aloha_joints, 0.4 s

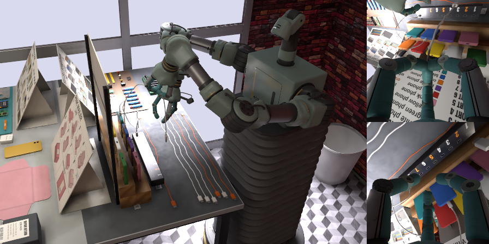R joints 104 55 -100 133 104 -92 95, 451 -221 190, 37 8 -93, 91 19 37, 31, tips 0 -23 146, 20 12 146, -20 12 146. L joints 100 3 -58 72 -127 117 140, 529 -114 401, 11 -46 -88, -25 84 -47, 0, tips 0 7 134, 7 -4 134, -6 -5 134. Torso joints 372. Base. Camera 1034 943 1116, -41 -70 -59, -87 49 3
[1.753, 0.047, -1.017, 1.253, -2.216, 2.045, 2.437, 0.00, 0.000, 0.007, 0.134, 0.007, -0.004, 0.134, -0.006, -0.005, 0.134, 1.820, 0.967, -1.745, 2.320, 1.813, -1.601, 1.658, 0.22, 0.000, -0.023, 0.146, 0.020, 0.012, 0.146, -0.020, 0.012, 0.146, 0.372, 0.000, 0.000, 0.000]

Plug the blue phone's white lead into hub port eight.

[1.753, 0.047, -1.017, 1.254, -2.216, 2.045, 2.438, 0.00, 0.000, 0.000, 0.129, -0.001, 0.001, 0.127, 0.002, 0.001, 0.128, 1.804, 0.961, -1.751, 2.336, 1.789, -1.596, 1.683, 0.22, 0.000, -0.024, 0.146, 0.021, 0.012, 0.147, -0.020, 0.012, 0.146, 0.372, 0.000, 0.000, 0.000]
